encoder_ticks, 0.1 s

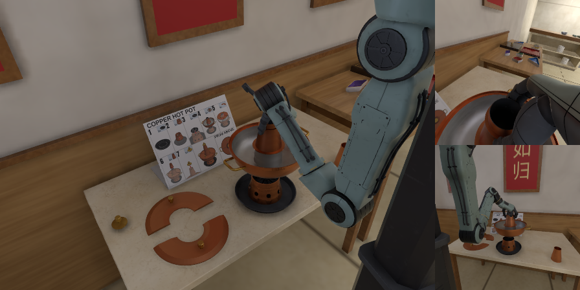R joints -19 -2 133 -39 -103 81, 518 19 319, 40 12 -91, 31 -95 1, 62, tips 19 16 148, 30 97 150, 8 96 150, -13 52 67. Torso joints 740. Base. Camera -330 457 911, 79 -22 -57, -31 -95 -6
1827,2027,3556,1602,873,2971,62,19,16,148,30,97,150,8,96,150,-13,52,67,740,0,0,2048

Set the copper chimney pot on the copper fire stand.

1804,2004,3560,1597,878,3002,47,23,53,140,29,77,147,8,77,145,-13,52,67,740,0,0,2048
